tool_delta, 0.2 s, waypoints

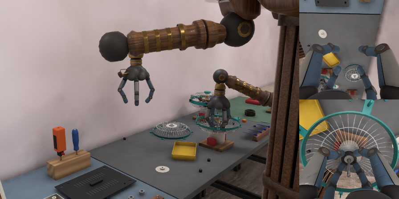R 387 533 1559, 0 100 0, 96 0 29, 43, tips 0 -32 178, 32 -1 178, 0 30 178, -31 1 178. L -66 354 1445, 0 100 0, -100 0 -6, 87, tips 0 54 179, 53 0 179, 0 -53 179, -53 0 179. Base. Camera 653, 0 24 97, 100 0 0

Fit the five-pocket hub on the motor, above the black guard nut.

R499500500500500499485t500508497i490500496m500488495r510501496 L500500500500500500501t500500500i500500500m500500500r500500500 B500500500
